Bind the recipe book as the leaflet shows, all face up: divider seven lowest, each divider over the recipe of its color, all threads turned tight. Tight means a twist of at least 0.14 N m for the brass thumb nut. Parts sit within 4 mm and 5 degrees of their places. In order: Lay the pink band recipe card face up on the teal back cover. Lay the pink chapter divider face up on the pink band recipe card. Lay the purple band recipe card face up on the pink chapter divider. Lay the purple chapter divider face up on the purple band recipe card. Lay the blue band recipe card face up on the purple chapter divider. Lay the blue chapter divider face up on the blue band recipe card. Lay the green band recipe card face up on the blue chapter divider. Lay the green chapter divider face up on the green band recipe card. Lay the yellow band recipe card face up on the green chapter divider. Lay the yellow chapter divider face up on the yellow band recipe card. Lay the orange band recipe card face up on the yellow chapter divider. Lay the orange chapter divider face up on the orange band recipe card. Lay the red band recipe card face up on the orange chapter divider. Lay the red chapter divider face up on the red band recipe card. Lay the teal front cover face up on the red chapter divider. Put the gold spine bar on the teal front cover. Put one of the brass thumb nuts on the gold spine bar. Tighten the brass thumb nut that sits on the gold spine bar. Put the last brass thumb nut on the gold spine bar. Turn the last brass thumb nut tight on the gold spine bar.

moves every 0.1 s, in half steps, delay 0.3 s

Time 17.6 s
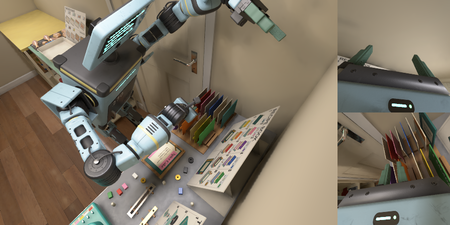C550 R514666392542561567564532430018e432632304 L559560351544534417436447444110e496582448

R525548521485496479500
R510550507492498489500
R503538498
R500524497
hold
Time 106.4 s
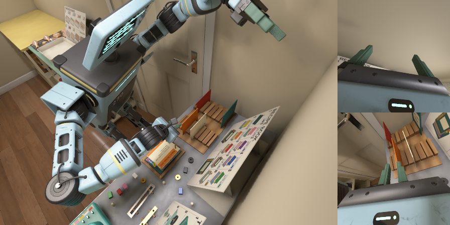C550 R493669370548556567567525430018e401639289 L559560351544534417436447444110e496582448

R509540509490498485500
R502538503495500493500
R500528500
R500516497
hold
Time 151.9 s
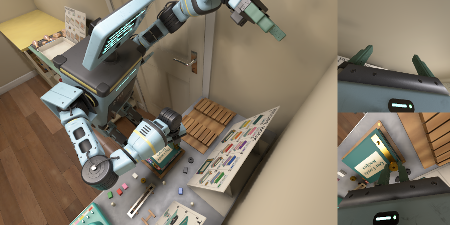C550 R486690350500600499591500542022e427637301 L559560351544534417436447444110e496582448

R500508500500508500500
R499504498500548500500
R499504498500592500500
R500504500501612502500e501502502
R500504500501618502500
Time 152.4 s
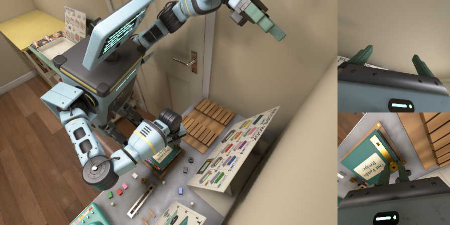C550 R486692350500600499592500539022e427638301 L559560351544534417436447444110e496582448

R502504499498618501500
R502504499498618501500
R502504499500618500500
R502504499500618500500e500504500
R502504499500618500500
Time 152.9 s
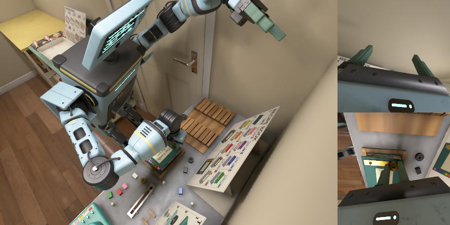C550 R486692350499600499584500446022e427639301 L559560351544534417436447444110e496582448

R502504499500618500500
R502504499500618500500
R503504498500618500500
R503504498500618500500e501502502
R503504498500618500500
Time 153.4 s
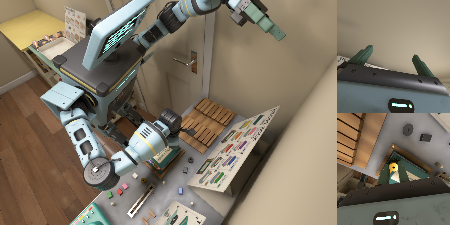C550 R486692350499600501491500400022e427641301 L559560351544534417436447444110e496582448

R503504498500618500500
R503502498501618502500
R502502496501618502500
R502504496500612500500
R500502497498582501500
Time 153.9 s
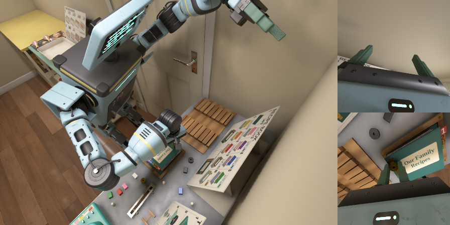C550 R486692351500600501407501463022e426642301 L559560351544534417436447444110e496582448

R500504497498550501514e500498500
R500504497500524500500
hold
hold
R500498500500492500500
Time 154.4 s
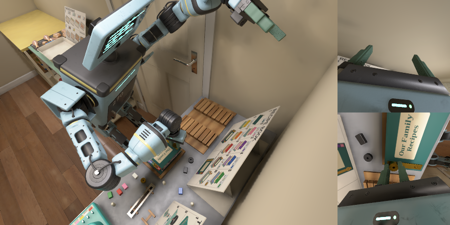C550 R486692350501600501410500544026e426644301 L559560351544534417436447444110e496582448

R501498502500454500500
R501500502500412500500
R500500500500394500500
R500500500500390500500
R498500501500390500500
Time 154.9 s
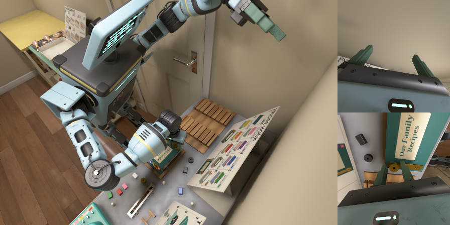C550 R486692350501600501406500534036e426644301 L559560351544534417436447444110e496582448

R498500501500390500500e502488499
R500500500502390499500
R500500500502390499500
R500500500500390500500
R500500500499390498500
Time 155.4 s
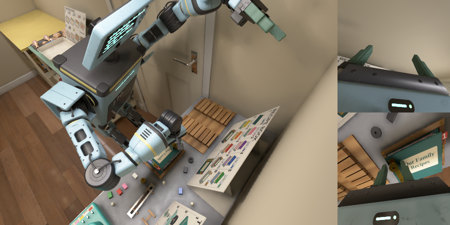C550 R486692350499600501422500437036e427642301 L559560351544534417436447444110e496582448

R500500500502390499500
R498500501500390500500e502488499
R500500500500390500500
R500500500500390500500
R500500500502390499500
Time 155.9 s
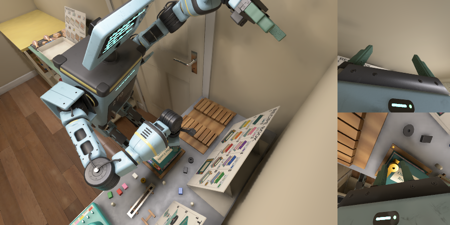C550 R486692350499600501514501401036e427641301 L559560351544534417436447444110e496582448

R500500500502390499500
R500500500500390500500
R500500500500390500500e499490498
R500500500500390500500
R499500498500390500500
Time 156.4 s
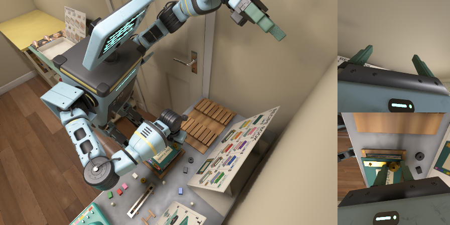C550 R486692350499600500592500461036e427639301 L559560351544534417436447444110e496582448

R499500498500390500500
R502500499502390499500
R502500499502390499500e499492498
R500500500500390500500
R500500500500390500500
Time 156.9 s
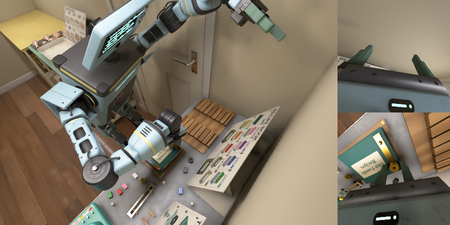C550 R486692350500600499580500560036e427638301 L559560351544534417436447444110e496582448

R500500500500396500500
R500500500500422500500
R500500500500454500464
R500500500500478500500
hold
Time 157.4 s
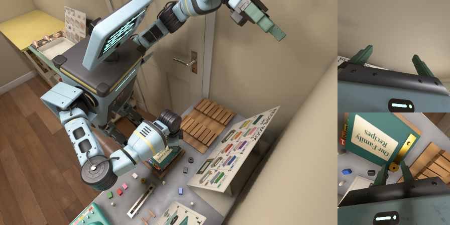C550 R486692350501600500491500600036e426637300 L559560351544534417436447444110e496582448

hold
hold
hold
R500500497500546500500
R500500497500592500500e500496500
R500500497498610501500
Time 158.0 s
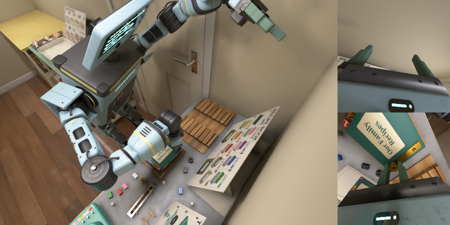C550 R486692350501600500470500595022e426637300 L559560351544534417436447444110e496582448

R499500498498612501500
R499500498500612500500
R499500498500612500500
R499500498498610501500
R500500500498610501500e504500502
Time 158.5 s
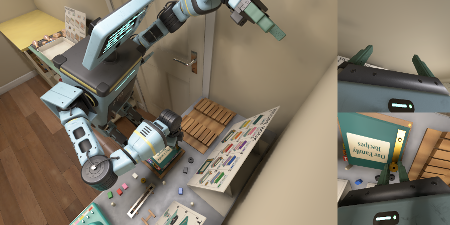C550 R486692350501600500542500591022e427637301 L559560351544534417436447444110e496582448

R500500500498610501500
R500500500498610501500
R500500500501612502500
R500500500501610502500
R500500500500610500500e501500502
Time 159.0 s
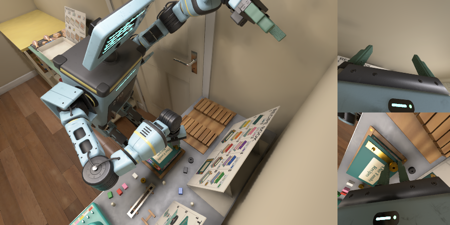C550 R486692350500600499600500510022e427638301 L559560351544534417436447444110e496582448

R500500500498610501500
R500500500500610503500
R500500500501610502500
R500500500500610500500
R501500502500610500500e500502500
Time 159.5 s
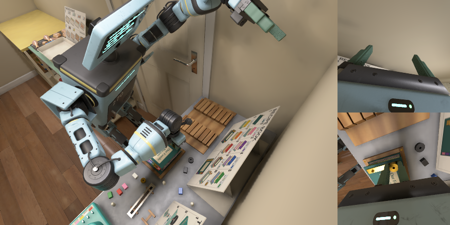C550 R486692350499600500559500419022e427640301 L559560351544534417436447444110e496582448

R501500502500610500500
R501500502500610500500
R502500499500610500500
R502500499500610500500
R502500499500610500500e500502500
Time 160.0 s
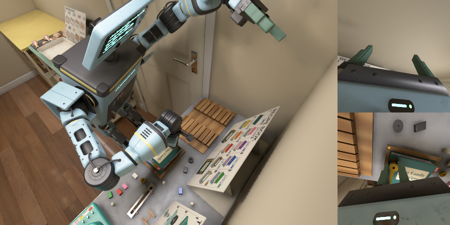C550 R486692350499600501461500408022e427641301 L559560350544534417436447444110e496582448

R502500499501610502500
R502500499501610502500
R502500499500606500500
R502500499500578500500
R502500499500546500514
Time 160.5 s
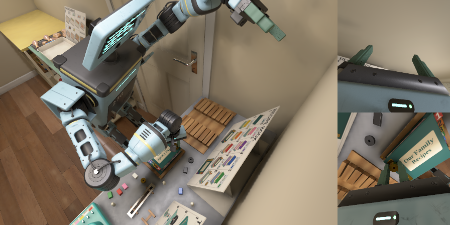C550 R486692350500600501401500486022e426643301 L559560351544534417436447444110e496582448

R502500499500522500500
hold
hold
R500500500500492500500
R500500500500454500500
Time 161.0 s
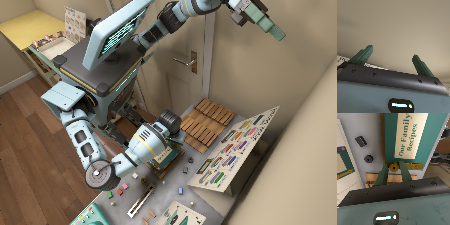C550 R486692350501600501411501546036e426645301 L559560351544534417436447444110e496582448

R500500500500412500500e503486500
R500500500500394500500
R500500500500392500500
R498502501500390500500
R500500503500390500500
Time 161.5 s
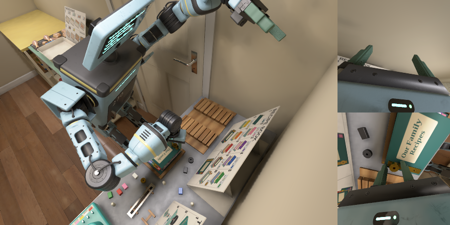C550 R486692350500600501401500514036e426644301 L559560351544534417436447444110e496582448

R500498503502390499500
R500498500502390499500e502488499
R500500500499390498500
R500500500499390498500
R500500500500390500500
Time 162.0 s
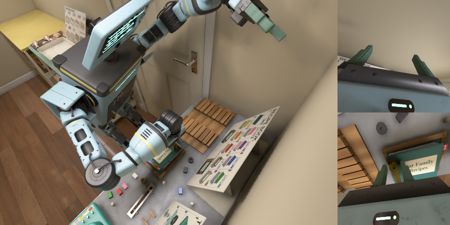C550 R486692350499600501436500423036e427642301 L559560351544534417436447444110e496582448

R499500498500390500500
R499500498502390499500
R500500500502390499500e499490498
R500500500500390500500
R500500500500390500500
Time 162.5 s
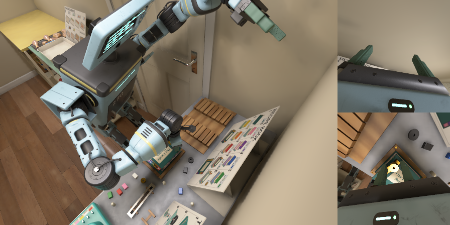C550 R486692350499600500534500406036e427640301 L559560351544534417436447444110e496582448

R500500500500390500500
R500500500500390500500
R500500500500390500500
R500500500500390500500e498492497
R499500498500390500500
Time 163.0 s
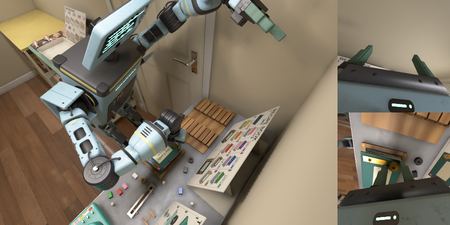C550 R486692350500600499598500481036e427639301 L559560351544534417436447444110e496582448

R500500500500390500500
R500500500502390499500
R500500500500390500500
R502500499500390500500e499492498
R502500499500396500500
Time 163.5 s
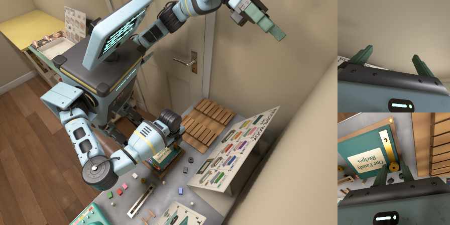C550 R486692350501600499567500575036e427638301 L559560351544534417436447444110e496582448

R500500500500422500500
R500500500500454500464
R500500500500478500500
hold
hold
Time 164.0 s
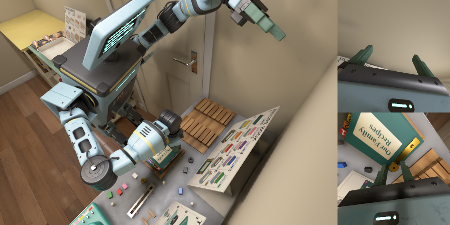C550 R486692350501600500479500598036e426637300 L559560351544534417436447444110e496582448

hold
hold
R500500500500546500500
R499500498500592500500
R499500498500610500500e500498500
R499500498498610501500
